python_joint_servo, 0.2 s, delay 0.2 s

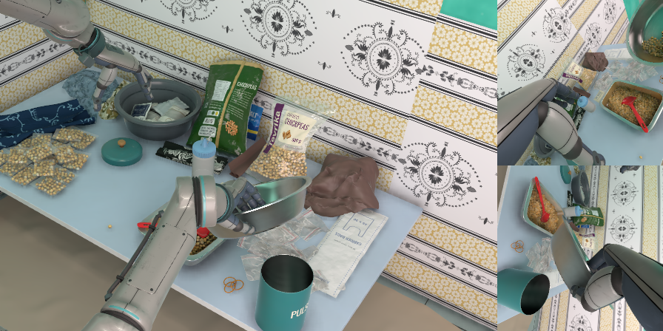R joints 67 49 118 98 -98 -58 -30, 665 -126 279, 65 -16 -74, 22 97 -2, 0, tips 16 41 121, 21 54 121, 4 52 123, -13 53 119, -28 63 107. L joints 165 -18 -18 117 66 -30 -41, 542 252 343, 0 0 -100, -100 -9 0, 93, tips 15 10 122, 21 -103 119, 4 -105 123, -13 -106 119, -28 -102 98. Torso joints 384. Camera 224 -919 1095, 38 70 -60, 91 -41 9
right.servo_j([1.171, 0.854, 2.061, 1.711, -1.705, -1.013, -0.525])
right.gripper.move(0.000)
right.move_thumb(0.016, 0.041, 0.121)
right.move_index(0.021, 0.054, 0.121)
right.move_middle(0.004, 0.052, 0.123)
right.move_ring(-0.013, 0.053, 0.119)
right.move_little(-0.028, 0.063, 0.107)
left.servo_j([2.881, -0.317, -0.310, 2.034, 1.158, -0.521, -0.722])
left.gripper.move(0.093)
left.move_thumb(0.015, 0.010, 0.122)
left.move_index(0.021, -0.103, 0.119)
left.move_middle(0.004, -0.105, 0.123)
left.move_ring(-0.013, -0.106, 0.119)
left.move_little(-0.028, -0.102, 0.098)
torso.move(0.384)

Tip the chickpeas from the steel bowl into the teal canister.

right.servo_j([1.263, 0.878, 2.036, 1.655, -1.752, -1.171, -0.636])
right.move_thumb(0.017, 0.078, 0.098)
right.move_index(0.020, 0.037, 0.113)
right.move_middle(0.005, 0.032, 0.111)
right.move_ring(-0.012, 0.048, 0.117)
left.servo_j([2.882, -0.317, -0.310, 2.035, 1.158, -0.521, -0.722])
